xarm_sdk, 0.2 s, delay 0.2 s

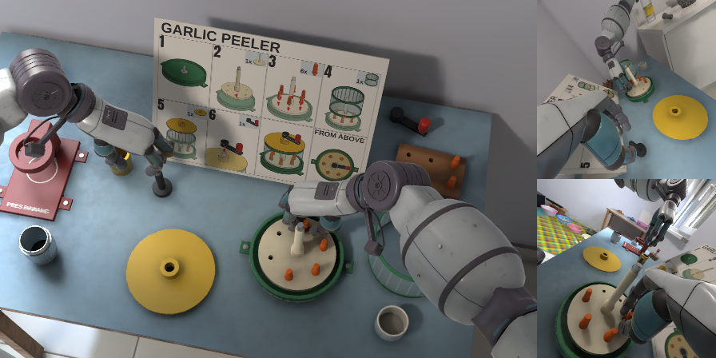R 563 -249 54, -3 7 -100, 19 98 6, 10, tips 22 41 153, 30 69 153, 5 75 155. L 593 66 154, 0 -1 -100, -7 100 -1, 32, tips 22 -32 153, 30 -84 154, 6 -85 154. Camera 33 -260 1387, 42 7 -91, 16 -99 0
right.set_servo_cartesian([563.2, -248.8, 54.3, 176.4, -2.3, 169.2])
right.set_gripper_position(72)
right.move_thumb(21.7, 41.4, 152.5)
right.move_index(30.0, 69.2, 153.1)
right.move_middle(5.1, 74.6, 154.9)
left.set_servo_cartesian([593.5, 65.8, 154.5, -179.6, 0.2, -175.8])
left.set_gripper_position(229)
left.move_thumb(21.6, -31.8, 152.7)
left.move_index(29.9, -84.0, 154.4)
left.move_middle(5.9, -84.7, 154.1)

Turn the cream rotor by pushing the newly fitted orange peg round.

right.set_servo_cartesian([572.1, -248.2, 61.4, 177.0, -2.6, 169.2])
right.set_gripper_position(190)
right.move_thumb(21.7, 34.2, 153.2)
right.move_index(30.0, 82.2, 154.7)
right.move_middle(5.6, 82.0, 154.4)
left.set_servo_cartesian([593.7, 65.9, 154.3, -179.6, 0.1, -175.8])
left.move_thumb(21.0, -31.2, 152.7)
left.move_index(30.0, -84.3, 154.0)
